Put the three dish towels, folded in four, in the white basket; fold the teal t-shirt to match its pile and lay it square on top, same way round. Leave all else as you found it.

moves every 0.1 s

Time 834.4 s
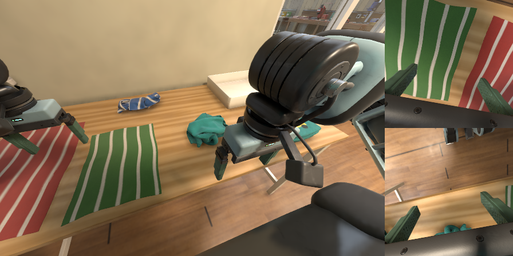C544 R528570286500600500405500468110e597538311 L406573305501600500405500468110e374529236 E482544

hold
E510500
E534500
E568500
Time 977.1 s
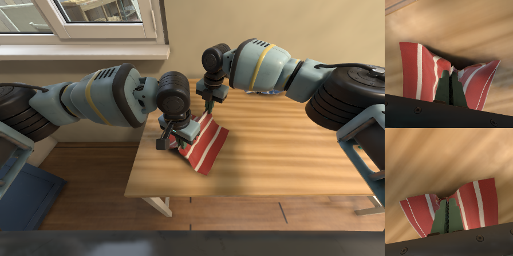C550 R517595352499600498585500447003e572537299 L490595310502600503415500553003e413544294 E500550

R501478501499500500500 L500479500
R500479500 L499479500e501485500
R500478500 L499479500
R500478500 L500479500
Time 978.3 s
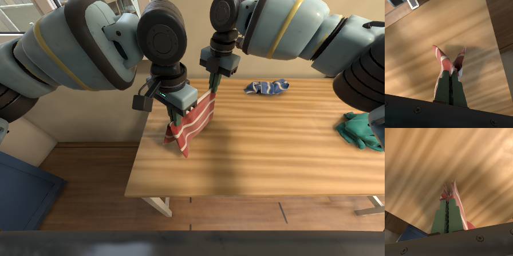C550 R518569351494600502576506436003e575523296 L486569313498600507423494564003e413530294 E500550

R503485497503512505500 L489485512504512504500e495477494
R503484497503512504500 L489485512504512504500e496483495
R503486498504512504500 L489486512504512505500e496489496
R503487499504512504500 L490487514504512504500e498491497
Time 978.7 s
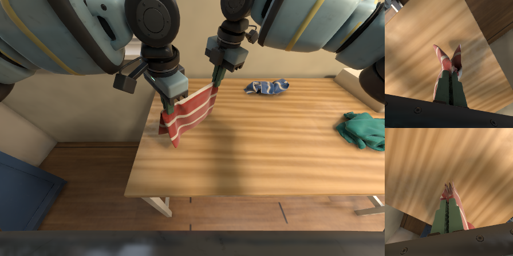C550 R520562350489599509563514424003e582520294 L481562318494599513437486576003e412522291 E500550

R503489501505511503500 L493488517506511504500
R502490502506511503500 L494491519507510503500
R502491503507511503500 L495492520507511502500
R501492504508511503500 L495492521508511502500
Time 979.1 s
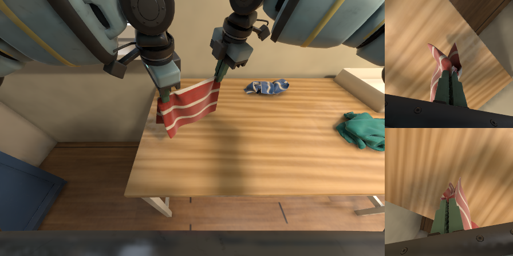C550 R521558351486597520548524416003e587518292 L478558326492597523451476584003e411520290 E500550

R501493504508511502500 L496492521508510503500
R502493504507510502500 L496493521508510503500
R502492504507510502500 L497493521508511502500
R502492504507511502500 L496492522507511502500
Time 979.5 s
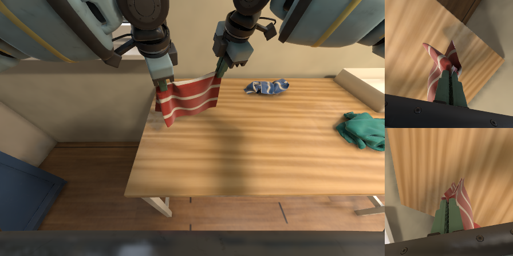C550 R521555352488594533534535413003e590516290 L476554336493593536466464587003e409519290 E500550

R501492504507511503500 L496492521507511502500
R501492504508510503500e505492495 L497492521508511502500
R502492504508510502500 L497493521508510502500
R502492504507511502500 L496492521508510503500
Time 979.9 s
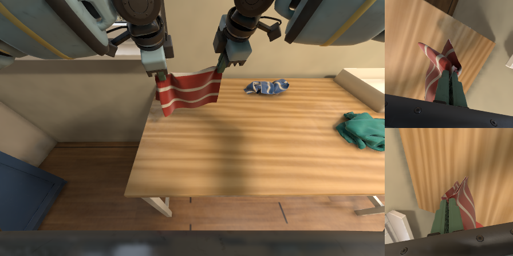C550 R522551354491589546518547413003e591513289 L474551345497589546482454587003e407519289 E500550

R502493504507511503500 L497493520508511503500
R501493503507510503500 L498493519507510502500
R502494502506508502500 L497494516506508501500
R502495502504506501500 L497495513505506501500
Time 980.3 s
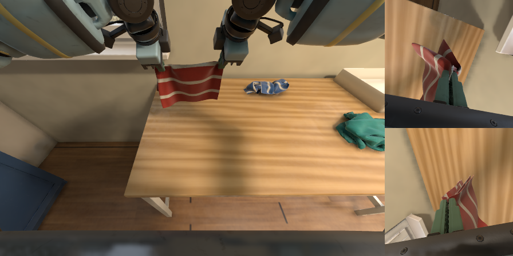C550 R523548355495583555504555417003e592511288 L473548353501583555496445583003e405520289 E500550

R501497502 L499497507
R500499501501501500500 L500499502501501501500
hold
hold
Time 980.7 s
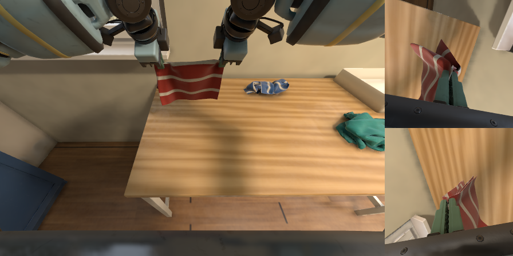C550 R523548356496582557501557418003e592511288 L472547355502582557499443582003e405520288 E500550

hold
hold
hold
hold
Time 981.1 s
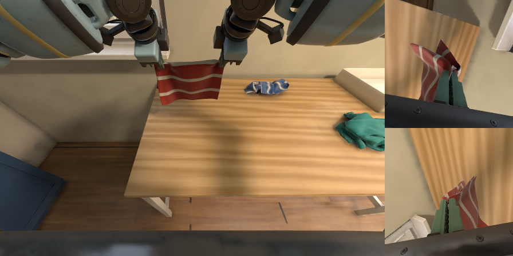C550 R523548356496582557501557418003e592511288 L472547355502582557499443582003e405520288 E500550

hold
hold
hold
hold
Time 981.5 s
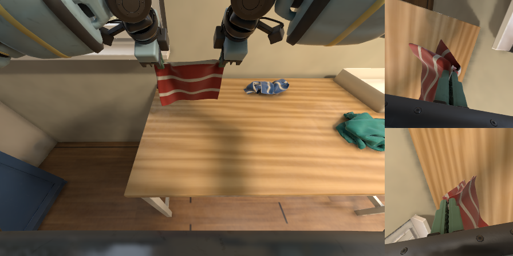C550 R523548356496582557501557418003e592511288 L472547355502582557499443582003e405520288 E500550

hold
hold
hold
hold
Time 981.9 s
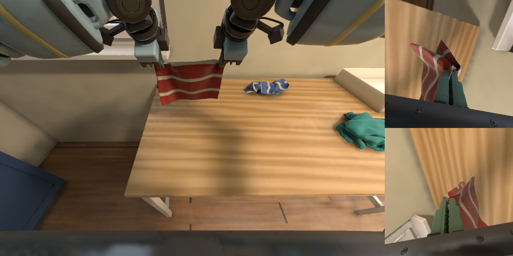C550 R523548356496582557501557418003e592511288 L472547355502582557499443582003e405520288 E500550

hold
hold
hold
hold
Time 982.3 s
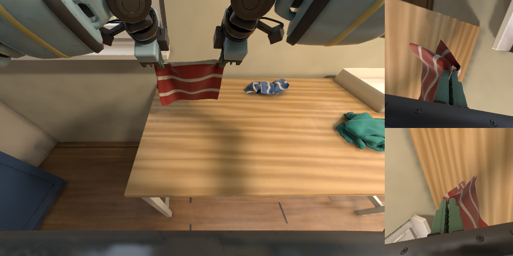C550 R523548356496582557501557418003e592511288 L472547355502582557499443582003e405520288 E500550

hold
hold
hold
hold
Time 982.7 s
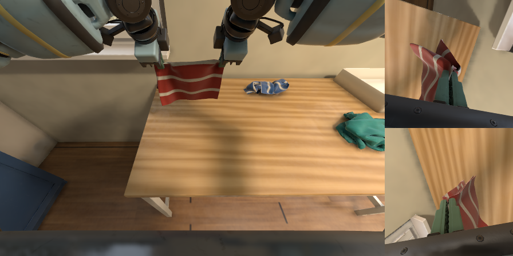C550 R523548356496582557501557418003e592511288 L472547355502582557499443582003e405520288 E500550

hold
B500499500
B500497500
B500495500
